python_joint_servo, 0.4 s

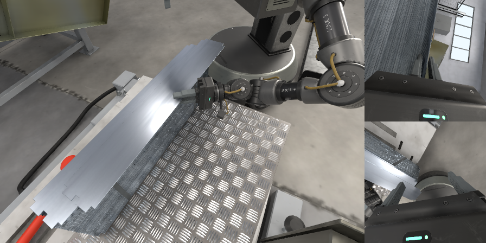R joints 126 -3 -105 95 -69 34 -170, 456 23 574, 0 0 -100, 0 -100 0, 110. L joints 22 68 -79 119 59 -17 -45, 518 384 407, 99 -14 0, 0 0 100, 17. Torso joints 198. Camera 605 807 862, -13 -58 -81, -96 29 -5
right.servo_j([2.196, -0.053, -1.833, 1.662, -1.210, 0.595, -2.971])
right.gripper.move(0.110)
left.servo_j([0.389, 1.191, -1.375, 2.086, 1.026, -0.294, -0.785])
left.gripper.move(0.017)
torso.move(0.198)

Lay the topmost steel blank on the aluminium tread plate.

right.servo_j([2.196, -0.054, -1.834, 1.660, -1.210, 0.595, -2.972])
left.servo_j([0.389, 1.195, -1.374, 2.085, 1.026, -0.291, -0.781])
left.gripper.move(0.000)
